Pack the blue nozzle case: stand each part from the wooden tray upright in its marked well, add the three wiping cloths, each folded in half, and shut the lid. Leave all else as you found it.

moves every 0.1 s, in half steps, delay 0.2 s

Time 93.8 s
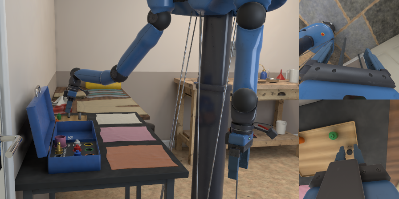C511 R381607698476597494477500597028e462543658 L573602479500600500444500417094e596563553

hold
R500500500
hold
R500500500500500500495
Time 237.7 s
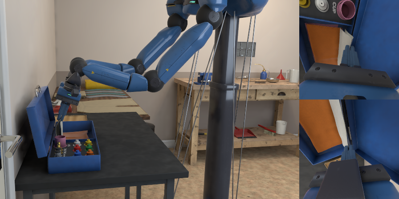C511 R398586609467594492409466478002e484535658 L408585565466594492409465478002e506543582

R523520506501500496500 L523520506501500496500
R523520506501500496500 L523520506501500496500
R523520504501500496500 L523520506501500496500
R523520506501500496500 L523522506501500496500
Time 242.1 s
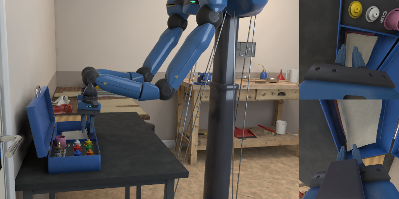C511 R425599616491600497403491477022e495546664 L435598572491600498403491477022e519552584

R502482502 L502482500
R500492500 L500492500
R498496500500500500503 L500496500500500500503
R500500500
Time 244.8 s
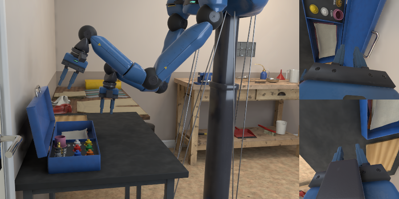C511 R448593637490599497403489477039e517560681 L412547563458590490412457479028e502539580

R526500524 L445488486499500504500
R523500521 L454500489
R519500517 L467510493
R514500512 L477516496500500502500
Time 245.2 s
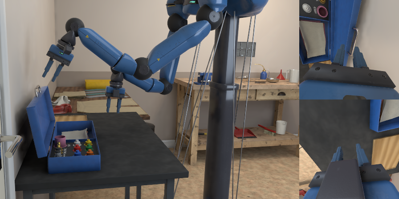C511 R456593643490599498403489477042e524562686 L398541559454588489414453479028e493529578

R509500509 L487516496
L493512497
R502500502
hold
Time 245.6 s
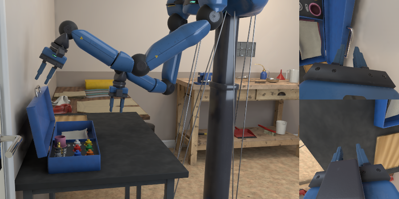C511 R459593646490599498403490477042e527563688 L392544558454588489415452479028e491526577

hold
L498504500
L496510501
L492516499
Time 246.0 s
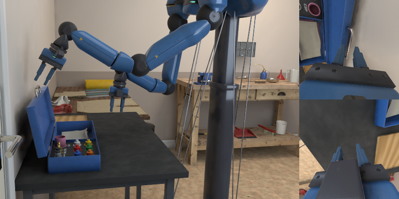C511 R459593646490599498403490477042e528563688 L391545558453588489415452479028e491526577

L490520498498500500500
L490520498
L490520500
L490516500
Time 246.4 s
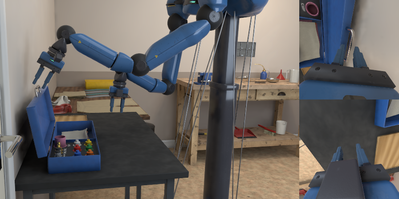C511 R459593646490599498403490477042e527563688 L390548557453588489415452479028e490525578

L492512499
L496508499
L498504500
L500502500
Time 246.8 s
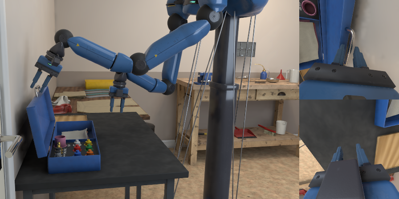C511 R459593646490599498403490477042e528563688 L387552557453588488415452480028e490525578

hold
hold
L500498500500500500497
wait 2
L500500500500500500497
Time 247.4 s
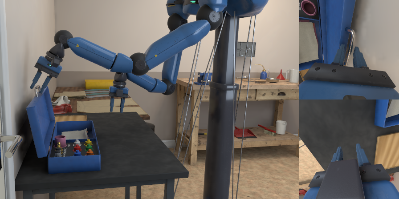C511 R459593646490599498403490477042e528563688 L387553557453588488415452480028e490525578

hold
L500498500500500500497
hold
L502500500500500500497
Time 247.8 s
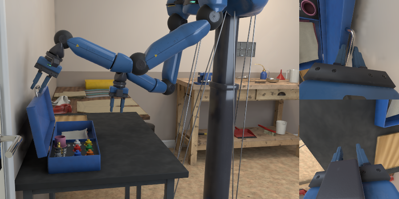C511 R459593646490599498403490477042e528563688 L387553557453588489415452480023e490524578

hold
L500500500500500500497
hold
L500498500500500500497
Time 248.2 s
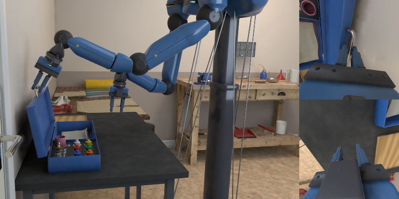C511 R459593646490599498403490477042e527563688 L387553557453588489415452480017e490525577

hold
L502500502500500500497
hold
hold
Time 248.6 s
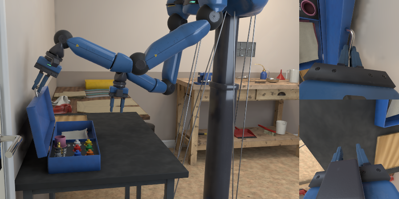C511 R459593646490599498403490477042e527563688 L387553557453588489415452480011e490524577

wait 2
L507498503
L513496504500498502500
L521496505
L530494508
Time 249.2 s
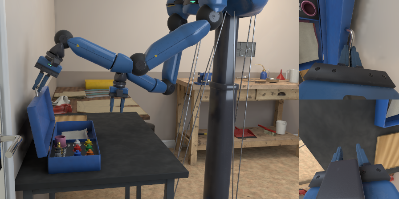C511 R459593646490599498403490477042e527563688 L388552557453587488415452480010e490525578

L538494510500500502500
L542494512
L547496513500498502500
L547498513500498502500
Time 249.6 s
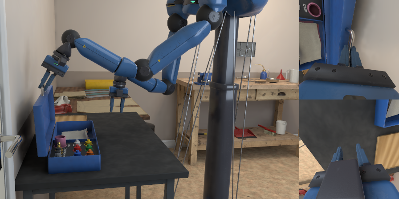C511 R459593646490599498403490477042e527563688 L394551559451586488416449481010e494531579

L547500513502500502500
L547502513502500502500
L544504511500498502500
L544508511500498502500
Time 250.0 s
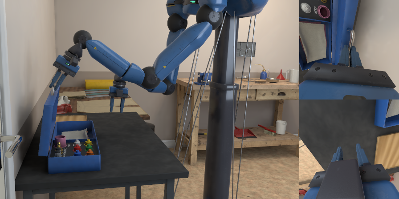C511 R459593646490599498403490477042e527563688 L404551561449585487417447481010e502539580

L545510513500500502500
L545512513
L544514511502500502500
L542516512500500502500
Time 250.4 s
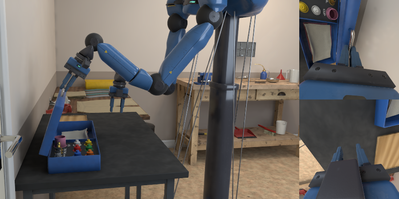C511 R459593646490599498403490477042e527563688 L413552563447584487418445481010e510546582

L540518512500500502500
L538518510500500502500
L534518509
L528516508500500500500
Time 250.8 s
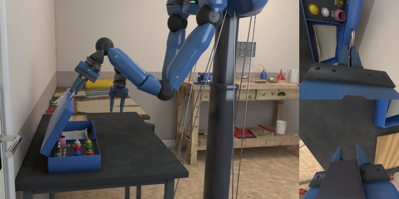C511 R459593646490599498403490477042e527563688 L423556566445583487420444481010e519552584

L523514506500500500500
L517510505
L511506504500500500500
L507504503
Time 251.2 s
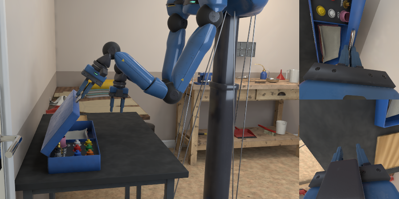C511 R459593646490599498403490477042e527563688 L429560567444582486420443481010e526556585

L504502501500500500500
hold
hold
L504502501
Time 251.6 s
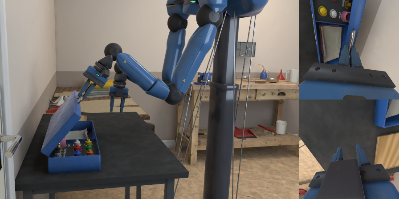C511 R459593646490599498403490477042e527563688 L430561567444582486421442481010e528557586

L509506503500500500500
L517512505
L521518507500500502500
L528524508
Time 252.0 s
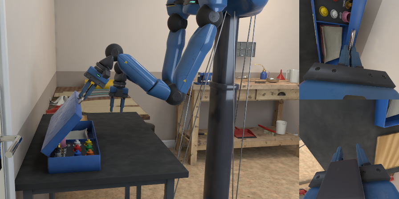C511 R459593646490599498403490477042e527563688 L431561568444581486421442481010e530557586

L532528509498500502500
L532532509498500502500
L530534509500500502500
L530534508500500502500
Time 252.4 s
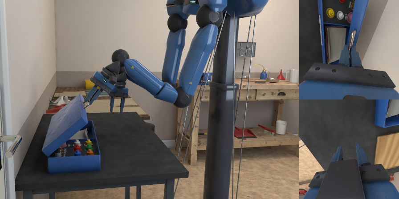C511 R459593646490599498403490477042e527563688 L437567569442580486422440481010e538560587

L528536508499500504500
L526538508
L525540506500500502500
L523540506500500502500
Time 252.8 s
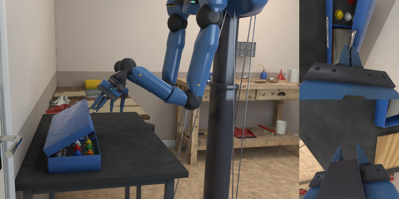C511 R459593646490599498403490477042e527563688 L443575571440578485424438481010e549563589

L519540505498500502500
L517540505498500502500
L517542505498502502500
L513536504
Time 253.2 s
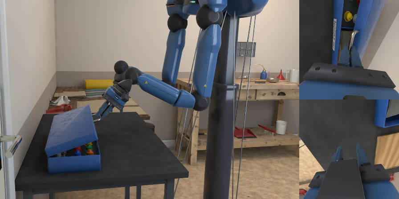C511 R459593646490599498403490477042e527563688 L448584572438577485425436482010e558564590

L510530502500500500500
L509524503498500500500
L507518503
L506512501
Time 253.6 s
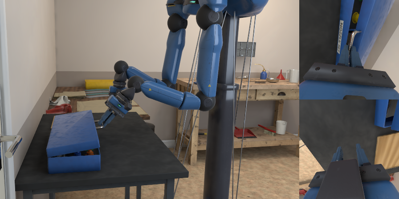C511 R459593646490599498403490477042e527563688 L450592572437576485426435482010e564564591

L504508501500500500500
hold
hold
hold
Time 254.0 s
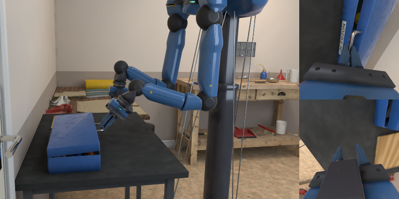C511 R459593646490599498403490477042e527563688 L450595572436575484427434482010e566564591

L502500502
L504502501
L504504501
L504506501
L504506501
L504506501
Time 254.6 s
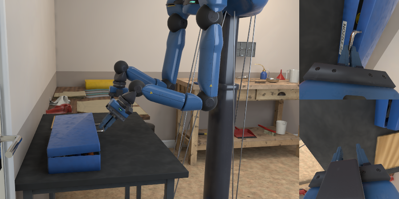C511 R459593646490599498403490477042e527563688 L451596572436575484427434482010e567564591

L504506501500502500500
L504506501
L504506501
L504506501
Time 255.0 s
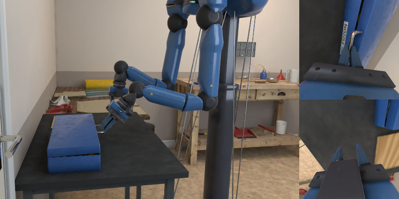C511 R459593646490599498403490477042e527563688 L451597572436575485427434482010e567564591

L504506501498500500500
L504506501
L504506501
L504510501
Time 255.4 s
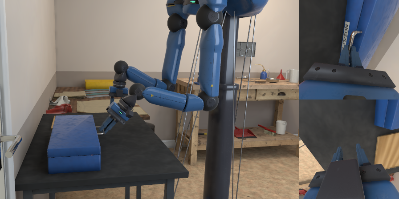C511 R459593646490599498403490477042e527563688 L451599572435574484428433482010e568564592

L500500500500500500500
L502500502500500498500
hold
hold
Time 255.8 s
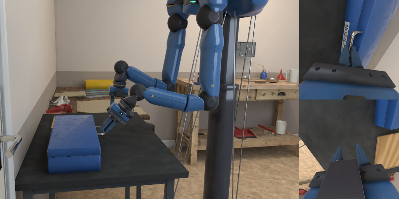C511 R459593646490599498403490477042e528563688 L451599572434574484428432482010e568564592

hold
hold
L500498500500500500500
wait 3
L500498502500500500512
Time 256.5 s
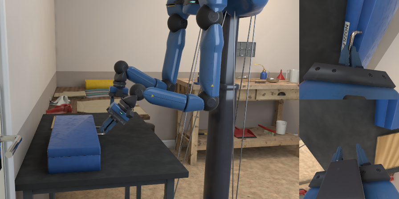C511 R459593646490599498403490477042e527563688 L451599572435574484428433482010e568564592

hold
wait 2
L500500500
hold
hold
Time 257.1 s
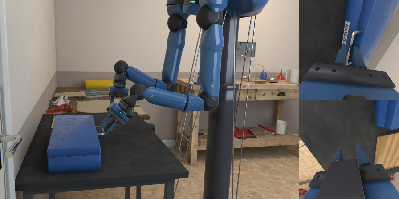C511 R459593646490599498403490477042e528563688 L451599573435574484428433482022e568564592

R500500500500500500509 L502498500
L508494501500500498500
R500500500500500500523 L515488504500502498500
L519480505
R500498500500500500536 L525472506
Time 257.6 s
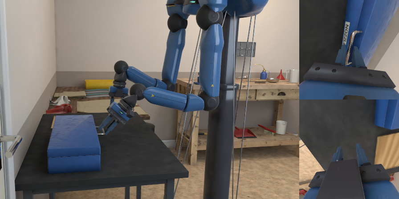C511 R459593646490599498403490477042e527563688 L452598573435574484428433482022e569564592

L531464507
R502498500500500500522 L536460509500500500535
R502500500 L536456511
L536456511500500498540
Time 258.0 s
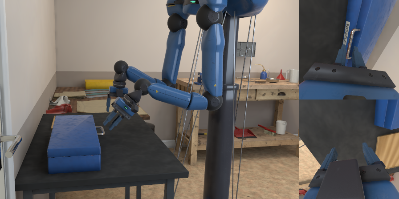C511 R459593646490599498403490477080e527563688 L457592574435574484428433483022e573564592

L531462507500500500540
L527470506500500500540
L519478505500500500540
L513486504500500500535
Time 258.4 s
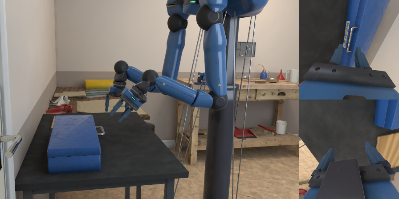C511 R459593646490599498403490477094e527563688 L465583576435575484427433483045e579563593

L506492501
hold
hold
hold
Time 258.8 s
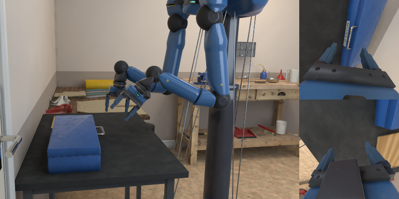C511 R459593646490599498403490477094e527563688 L468580577435574484428433483072e581563593

hold
hold
hold
hold
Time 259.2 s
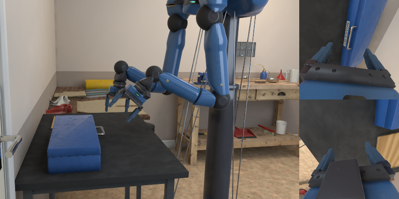C511 R459593646490599498403490477094e527563688 L468579577435575484427433483094e581563593

hold
hold
hold
hold
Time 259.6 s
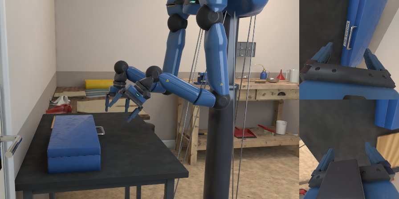C511 R459593646490599498403490477094e527563688 L468579577435575484427433483094e581563593

done
